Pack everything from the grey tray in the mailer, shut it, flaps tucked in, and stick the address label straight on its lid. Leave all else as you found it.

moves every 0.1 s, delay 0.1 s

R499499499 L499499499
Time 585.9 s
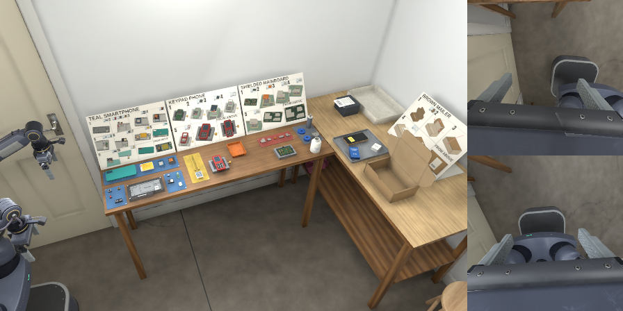C544 R302800435500600500523500403110e258766375 L285797536500600500523500403110e217768511

R499498499 L499498499
R499495499e500495500 L499494499e500495500
R499490500e500490500 L499489499e500490500
R499485500e500484500 L499485499e500484500
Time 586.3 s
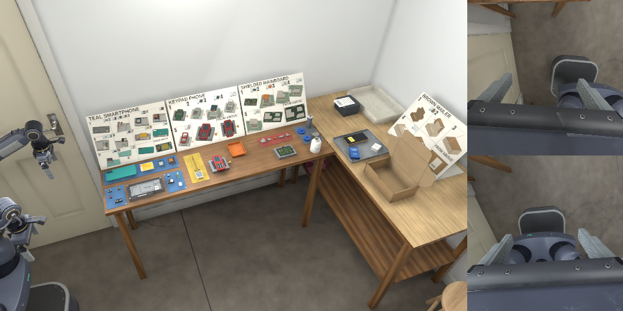C544 R302798435500600500523500403110e258764375 L285795535500600500523500403110e217766511

R499481499e500480500 L499481500e500480500
R500477499e500478500 L499476499e501478500
R499472499e501478502 L500472499e503478500
R499471499e501478502 L500471499e503478500
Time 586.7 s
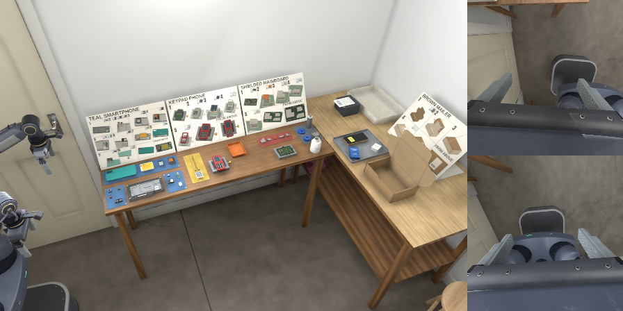C544 R302790435500600500523500403110e258758375 L285787536500600500523500403110e217760511

R499475499e501478501 L499475499e502478500
R499479499e501479500 L499478499e500479500
R499478499e500479500 L499478499e500479500
R499478499e500478500 L499478499e500478500
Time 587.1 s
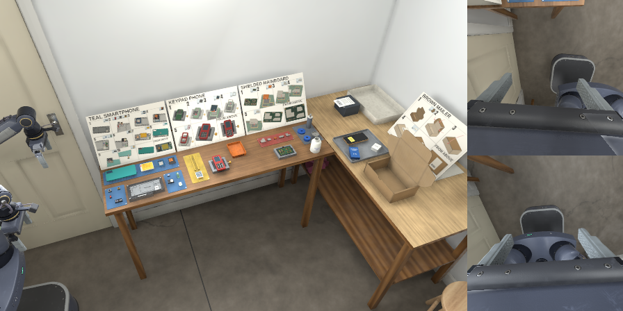C544 R302779435500600500523500403110e258746376 L285776536500600500523500403110e218749511

R499478499e500478500 L499478499e500478500
R499479499e500478500 L499478499e500478500
R499478499e500479500 L499478500e500479500
R499478499e500479500 L499478499e500479500
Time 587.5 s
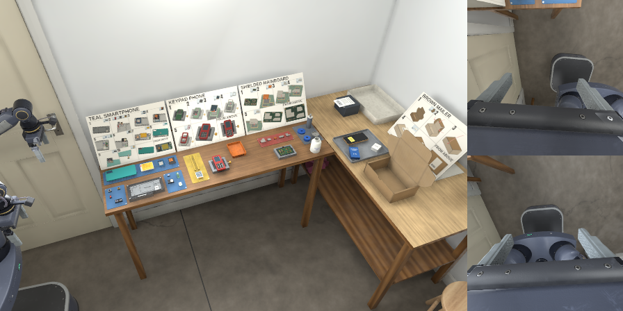C544 R302770435500600500523500403110e258737376 L285767536500600500523500403110e218740511

R500477499e501479501 L499477499e501479501
R500479499e500479500 L499478499e500479500
R499479500e500479500 L499478500e501479500
R498479499e500479500 L499479499e500478500
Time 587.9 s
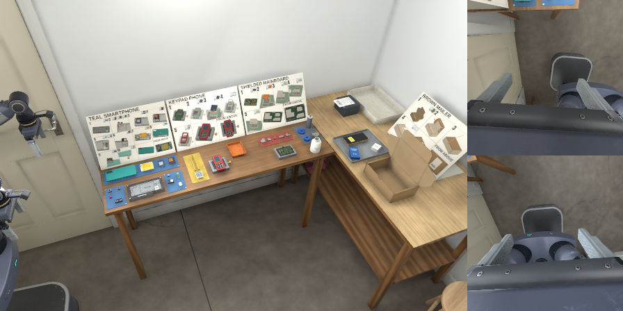C544 R302761435500600500523500403110e258729376 L285758536500600500523500403110e218731511

R499478499e500478500 L499478499e500478500
R499478499e500478500 L499478499e500478500
R499477499e500478500 L499477499e501478500
R499478499e500479500 L499478499e501479500
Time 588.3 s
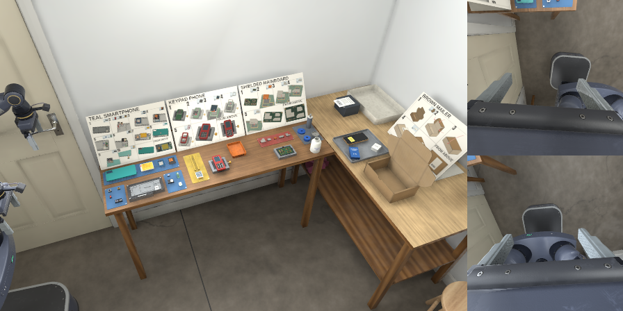C544 R302752435500600500523500403110e258720376 L285749536500600500523500403110e218722511

R499479499e500479500 L499478499e500479500
R499479499e500479500 L499478499e500479500
R499478499e500478500 L499478499e500478500
R499480499e500479499 L499480499e499478500
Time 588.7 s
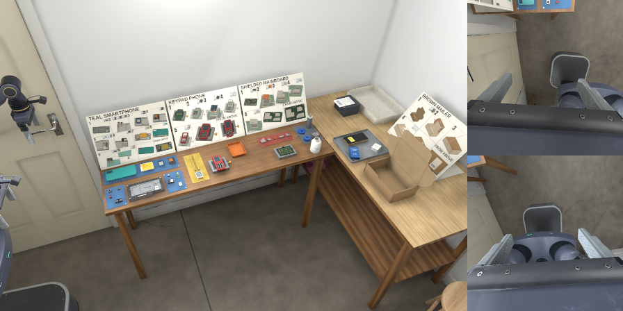C544 R302743435500600500523500403110e258711376 L285740536500600500523500403110e218713511

R499483499e500478498 L499482499e498478500
R499488499e500483498 L499487499e498483500
R499493499e500491499 L499493498e499491500
hold
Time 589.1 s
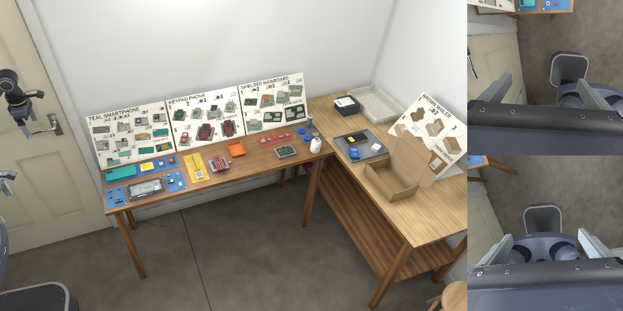C544 R302738435500600500523500403110e258704375 L285735536500600500523500403110e217706511

R499498499
hold
hold
hold
B502499500
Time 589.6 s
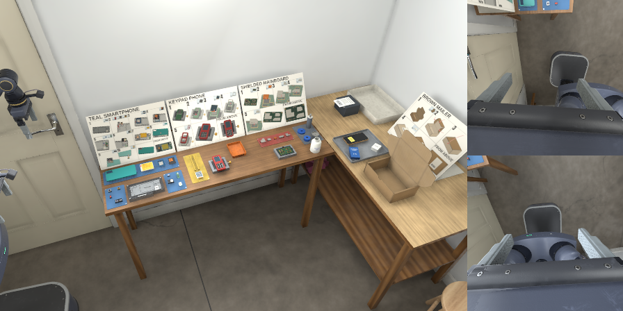C544 R302738435500600500523500403110e258704375 L285735536500600500523500403110e217706511

B508497501
B518493503
B528489505
B537485506
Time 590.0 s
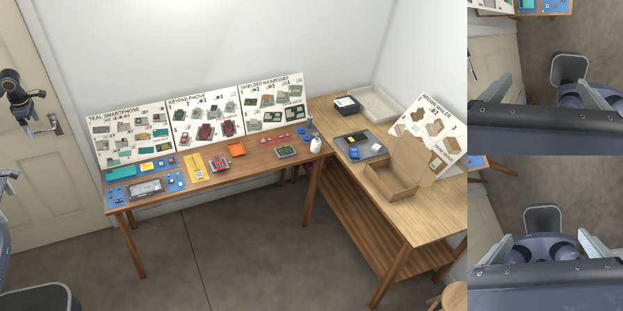C544 R308738435500600500524500403110e265704374 L291735535500600500523500403110e223706510

B546481507
L501499499 B553479508
L501499499 B558477509
B563475510
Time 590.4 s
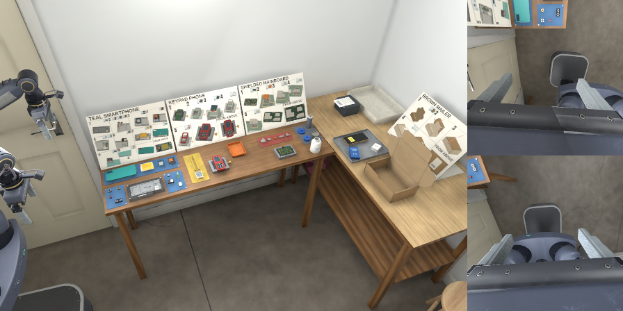C544 R330738434500600500526500403110e289704372 L311735534500600500526500403110e244706507

B565474511
B566474511
B566473511
B564474510
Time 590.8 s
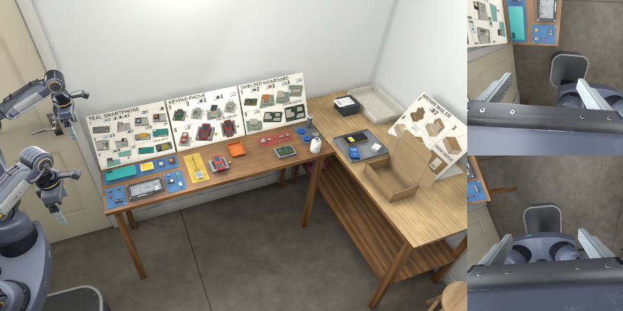C544 R360738434500600500529500404110e319704371 L337735533499600500529500404110e270706504

B562476509
B557478509
B551480508
B543482507
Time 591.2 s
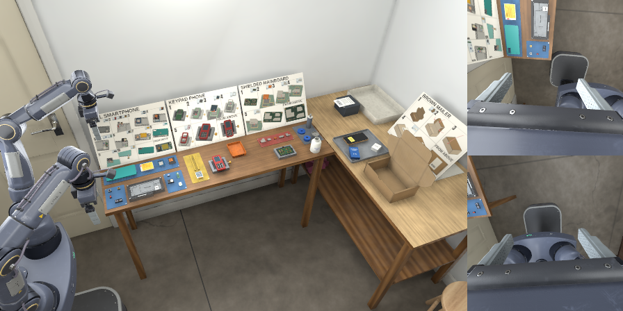C544 R385738434500600500531500405110e346704370 L360735532500600500531500405110e294706502

B534486505
B526489504
B516494503
B507497502
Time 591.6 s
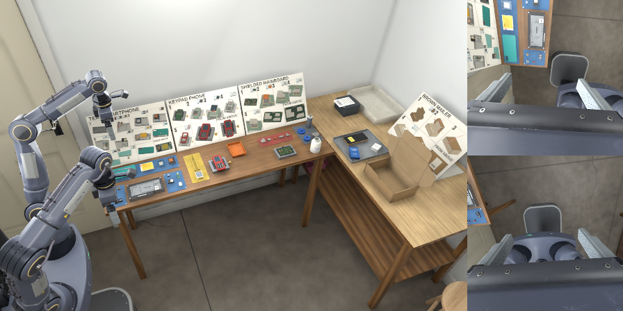C544 R397738434500600500532500405110e359704370 L370735532500600500532500405110e304706501

B504500500
B506500500
B511500500
B516500500
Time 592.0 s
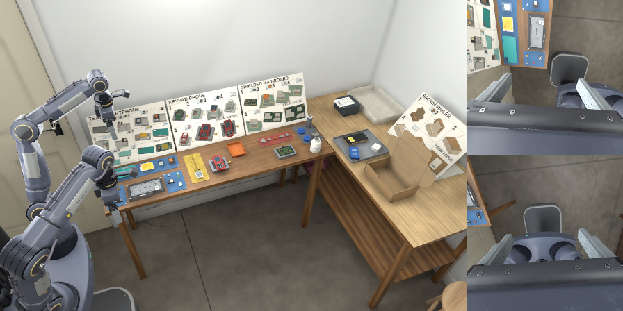C544 R399738435500600500533500405110e362704371 L372735533500600500532500405110e307706502

B520500500
B524500500
B529500500
B533500500
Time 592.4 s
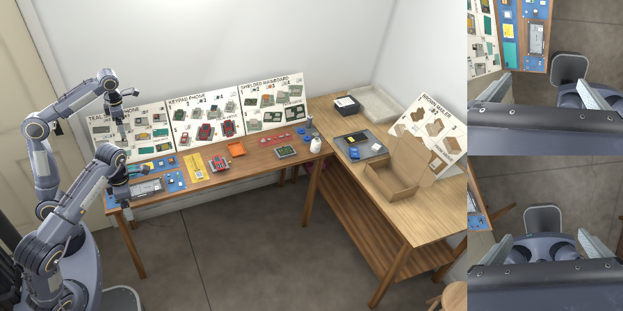C544 R408738438500600500532500405110e371704374 L382735536500600500532500405110e317706505

B538500500
B541500500
B546500500
B549500500
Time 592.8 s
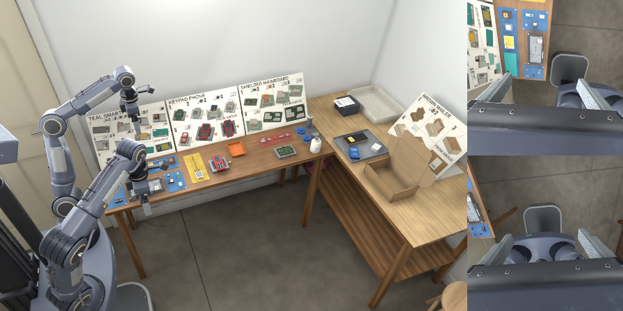C544 R424738444500600500533500405110e387704379 L398735542500600500532500405110e333706511

B552500500
B557500500
B558500500
B562500500
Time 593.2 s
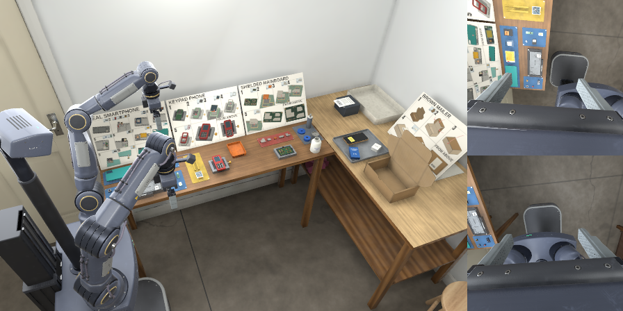C544 R446738451500600500533500405110e409704387 L420735549500600500532500405110e354706518

B564500500
B568500500
B569500500
B573500500
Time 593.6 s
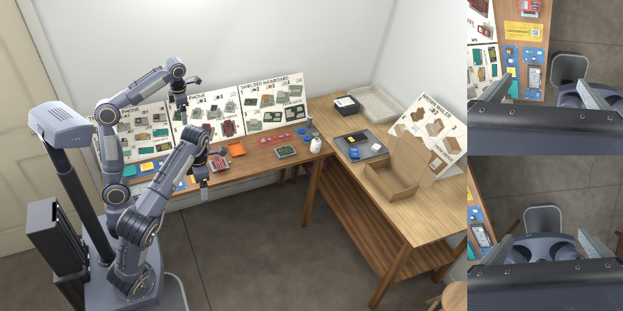C544 R472738460500600500533500405110e435704396 L445735558500600500532500405110e380706527

B574500500
B574500500
B576500501
B578500501
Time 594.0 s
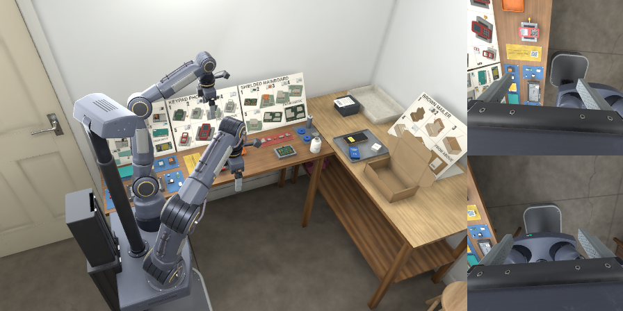C544 R501738470500600500533500405110e464704406 L475735568500600500532500405110e409706537

B580500500
B578500500
B581500500
B578500500
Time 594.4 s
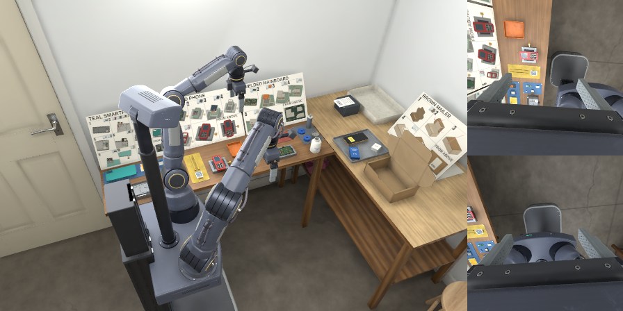C544 R533738481500600500533500405110e495704417 L506735579499600500533500405110e441706548

B580500500
B579500500
B578500500
B576500500
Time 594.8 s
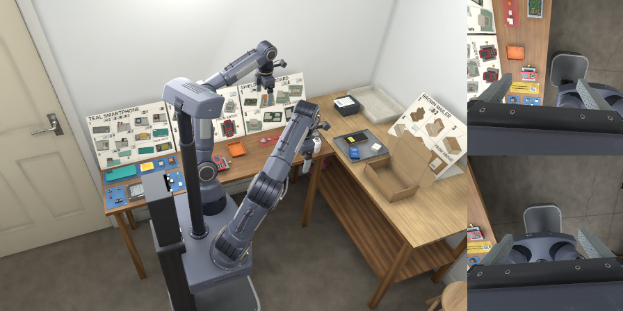C544 R564738492500600500533500405110e526704427 L537735590499600500532500405110e471706558

B577500500
B575500500
B573500500
B570500500
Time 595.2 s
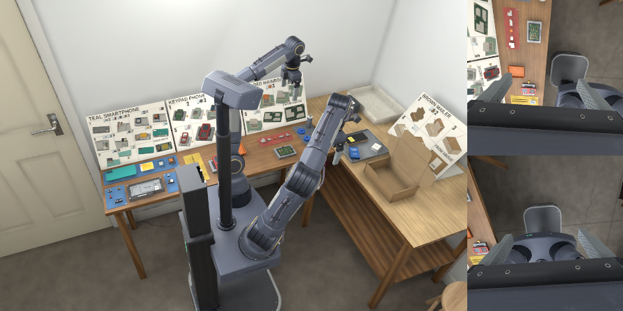C544 R593738502500600500533500405110e555704437 L566736600499600500533500405110e501706568

B569500500
B564500500
B563500500
B559500500
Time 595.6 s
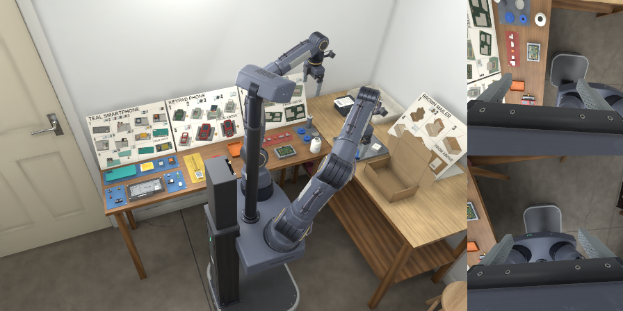C544 R619738511500600500533500405110e581704446 L592735609500600500533500405110e527706577

B557500500
B553500501
B549500501
B546500500
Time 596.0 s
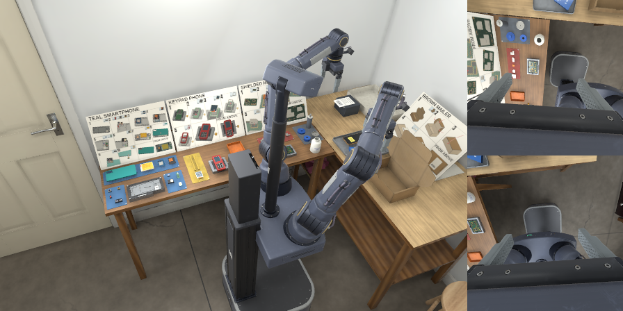C544 R640738518500600500533500406110e603704454 L613735616500600500533500406110e548706585

B542500499
B538500500
B534500500
B530500500
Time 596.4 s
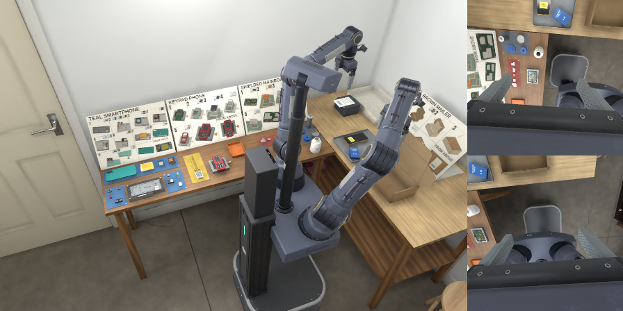C544 R655738524500600500533500406110e618704459 L629735622500600500533500405110e563706590

B526500500
B521500500
B517500500
B512500500
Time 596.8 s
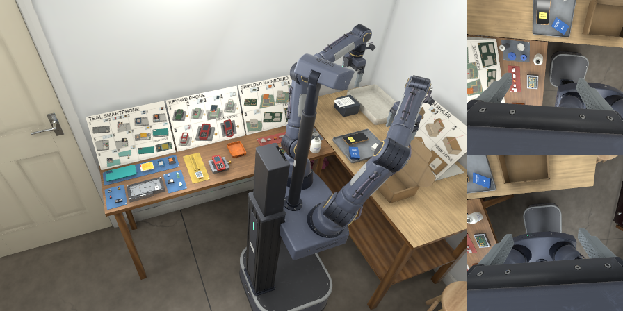C544 R664738527500600500533500406110e627704462 L637735625500600500533500405110e572706593

B508500500
hold
hold
hold
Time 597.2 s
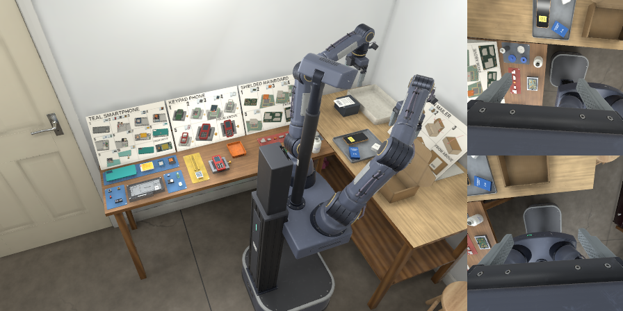C544 R666738527500600500533500406110e629704463 L639735625500600500533500405110e574706594

hold
hold
R518512498502488499460 L507519502500500500471
R535525497504475498460 L515539505
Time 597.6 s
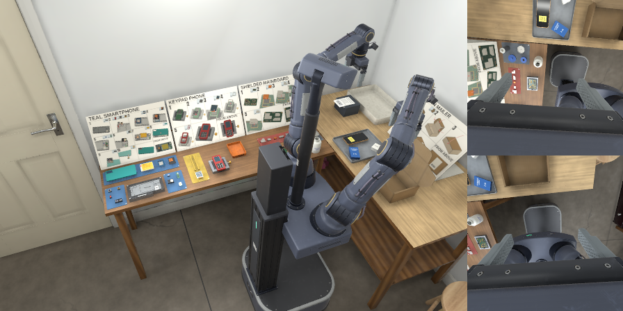C544 R668739527501600501538501408110e629704463 L640738626500600500533500405110e574706594

R546532496504469498460 L520550507
R545531497504469498500 L520550507
R544530497505469497500 L518549508
R543530497505469497460 L517548507
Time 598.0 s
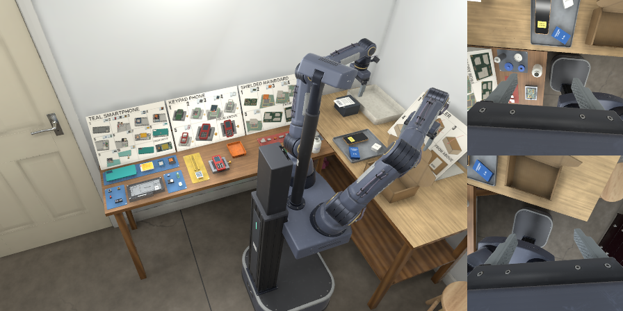C544 R687753526501600508575505433082e637707463 L649759629499600500533500405081e578707596

R543530497505470497460 L518548507
R544531497505470497470 L519548507
R543530497505469497500 L519548507500499499500
R543530497505469498500 L518549507
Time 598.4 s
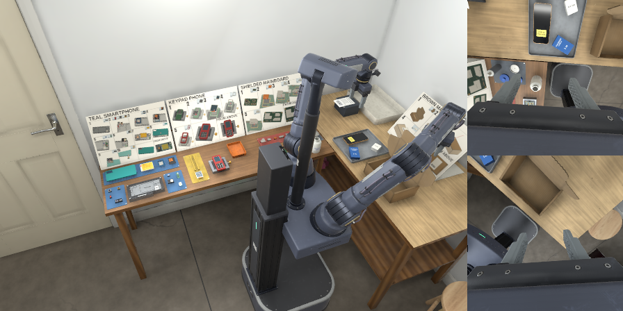C544 R706766525499599515596505472046e648713464 L657780632499600499533500406081e586710600

R543530497504469498500 L518548507
R544531496504469497500 L519549508
R543531496505469497500 L519549508
R540528497505471497500 L519548507
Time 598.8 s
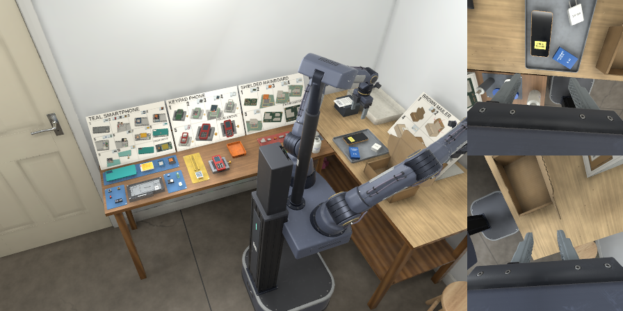C544 R724779524494598520599502516040e663724468 L665801636500600499533499406081e597716605

R525518498503482498500 L518548507
R508506499 L518548507
L518548508
R498499499500500499500 L517545507
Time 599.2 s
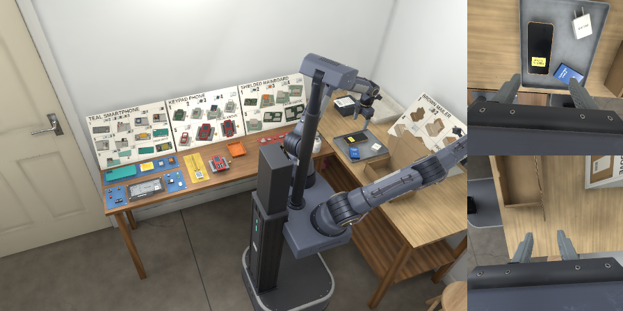C544 R731784523493597521595500532040e669730470 L673821639500600499533499406081e610726610

L511529504
R499499499 L504511501
L500499500501499499500
hold
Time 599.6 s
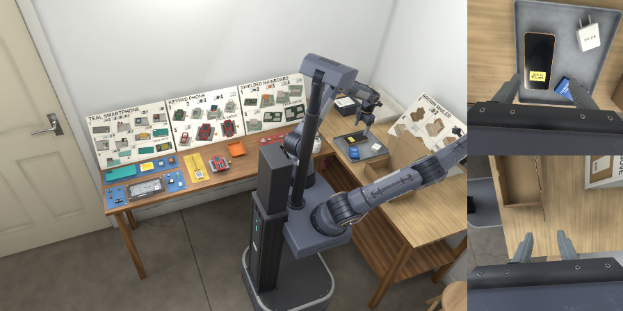C544 R731784523493598521595500532040e668730469 L676829640500600500534500406081e614731612

hold
hold
L499499499
hold
R498498499
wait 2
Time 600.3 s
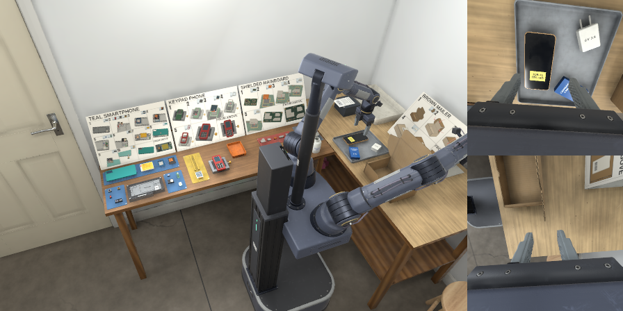C544 R731783523493598521595500532040e668730469 L676829640500600500534500406081e614731611

hold
L498515503500501500497
L496531507500501500497
L495538509
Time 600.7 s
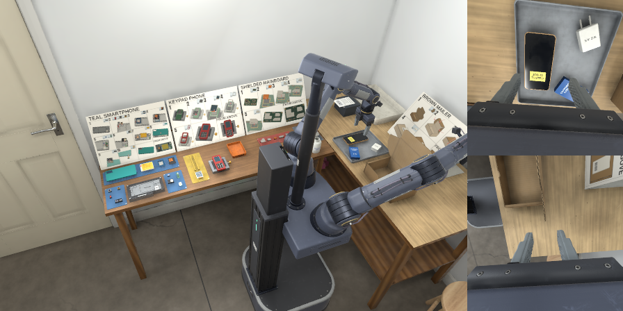C544 R731783523493597521595500532040e668730469 L676833641500600500533500406079e615734613

L496532507
L498524503501501500500
L499518500
L499515499
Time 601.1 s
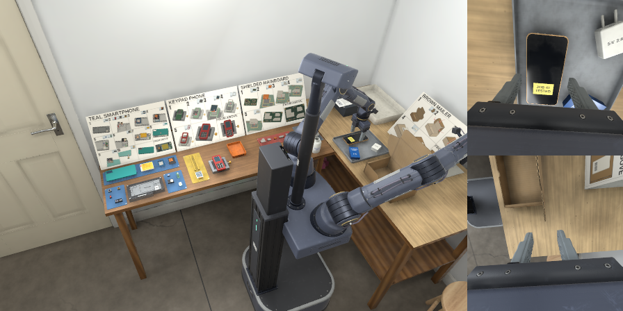C544 R731783524493598521595500532040e668730469 L675845643500600500532500405078e619739616

L499514499
L499509500
hold
hold
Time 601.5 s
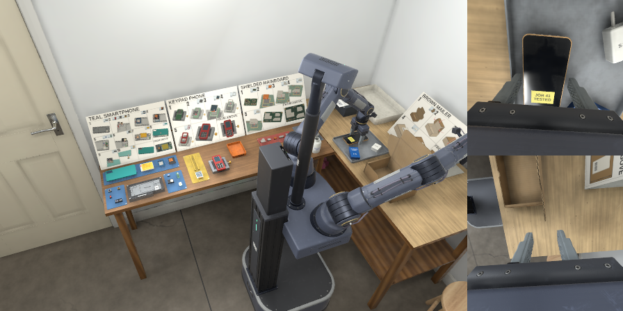C544 R731783523493598521595500532040e668730469 L675851644500600500532500405078e620742616

hold
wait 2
L499498499
hold
hold
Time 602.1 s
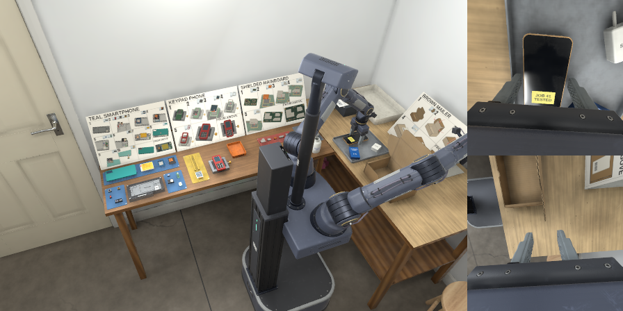C544 R731783523493598521595500532040e668730469 L675850643500600500532500405078e620741616

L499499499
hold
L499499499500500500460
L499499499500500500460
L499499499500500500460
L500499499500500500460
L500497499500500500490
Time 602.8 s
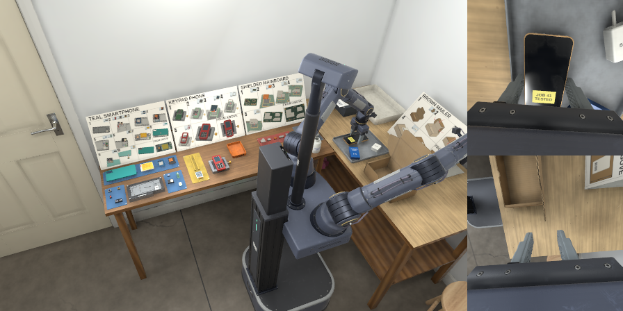C544 R731783523493598521595500532040e668730469 L675850643500600500532500405067e620741616

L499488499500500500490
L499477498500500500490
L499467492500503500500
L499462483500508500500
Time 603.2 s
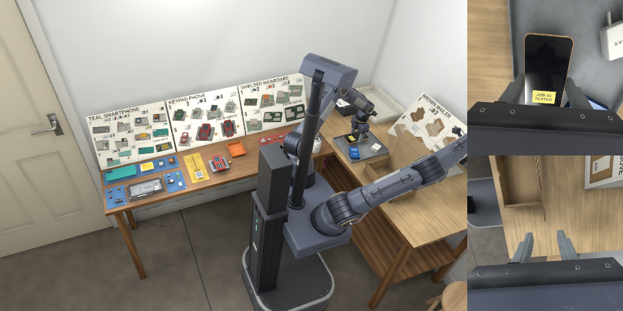C544 R731783524493598521595500532040e668730469 L675844643500600500532500405068e617737615

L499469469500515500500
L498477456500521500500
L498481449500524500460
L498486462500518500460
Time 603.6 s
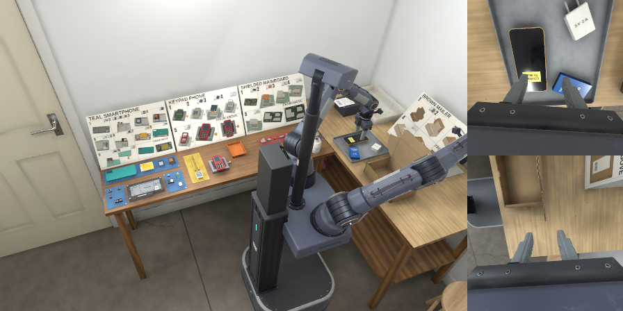C544 R731783523493598521595500532040e668730469 L674834632500600500514500401057e613729610

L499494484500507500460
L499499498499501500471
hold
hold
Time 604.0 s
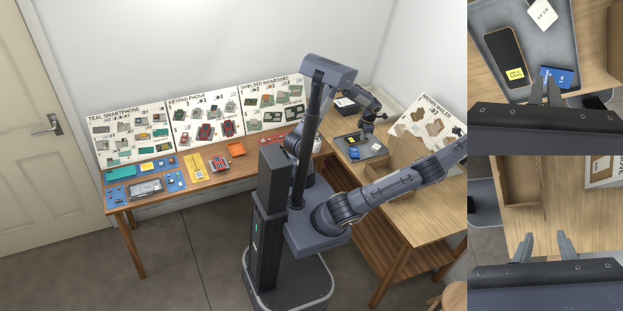C544 R731783523493597521595500532040e668730469 L674830622500600500498500400000e611725607

hold
L500499519500490500540
L500500539500481500540
L500500550500476500540
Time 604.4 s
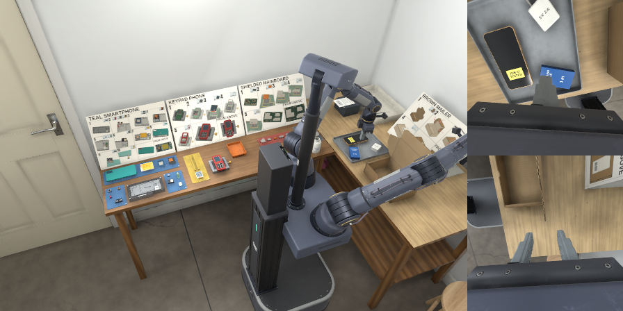C544 R731783523493597521595500532040e668730469 L674830627500600500507500400000e612727609

L500500547500477500540
L500499529500486500540
L499499511500494500540
L499499500501500500540
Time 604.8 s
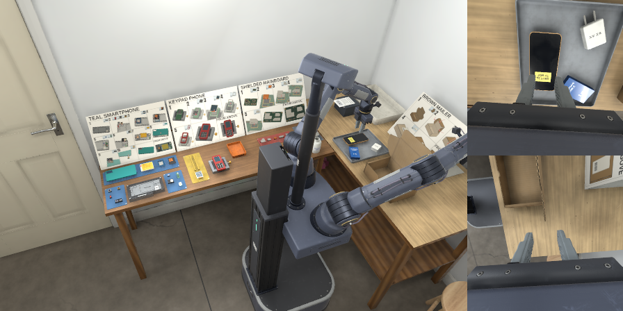C544 R731783524493598521595500532040e668730469 L675830643500600499532499405046e614732613

L499499498501500500528
hold
hold
hold
